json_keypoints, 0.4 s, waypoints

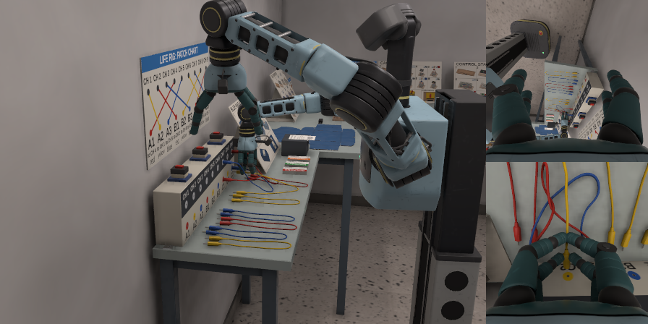R 475 -486 60, -2 1 -100, 10 99 1, 0, tips 19 -6 128, 19 5 128, -19 10 130, -19 -12 129. L 439 272 404, 2 -20 -98, 100 8 0, 112, tips 19 66 131, 19 -66 131, -19 -66 131, -19 66 131. Base. Camera 289 1290 638, 11 -95 -29, -99 -11 -1
{"right": {"points": [476.7, -487.0, 179.5, 473.9, -496.0, 59.5, 475.9, -476.1, 59.6], "thumb": [18.8, -5.9, 127.9], "index": [18.6, 5.1, 127.8], "middle": [-18.6, 9.9, 129.5], "ring": [-18.6, -11.8, 129.5]}, "left": {"points": [436.6, 296.5, 521.6, 504.3, 277.0, 404.2, 373.0, 267.2, 404.0], "thumb": [18.6, 66.1, 131.0], "index": [18.6, -66.1, 131.1], "middle": [-18.6, -66.1, 131.0], "ring": [-18.6, 66.2, 131.0]}, "base": [0.0, 0.0, 0.000]}

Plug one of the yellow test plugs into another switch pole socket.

{"right": {"points": [483.7, -487.2, 172.2, 481.6, -496.8, 52.2, 483.7, -476.9, 52.3], "thumb": [18.8, 7.5, 120.6], "index": [18.6, -15.7, 114.5], "middle": [-18.6, -17.1, 113.6], "ring": [-18.6, 15.5, 113.6]}, "left": {"points": [436.9, 297.2, 521.2, 504.5, 277.7, 403.8, 373.2, 267.7, 403.7]}, "base": [0.1, 0.0, 0.001]}
